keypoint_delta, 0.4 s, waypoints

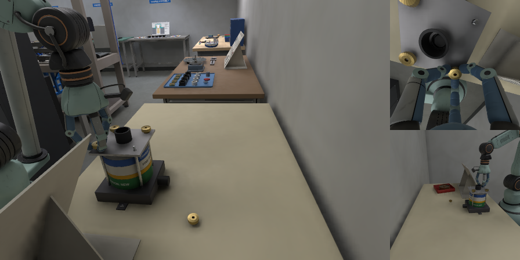R -248 265 450, 0 100 0, -31 0 -95, 19, tips 0 -17 145, 16 9 145, -15 9 145. Base. Camera 431, -2 47 88, 100 5 0

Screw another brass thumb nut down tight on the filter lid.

R499496500496500489504500509t500499500i499500500m501500500 B500500500
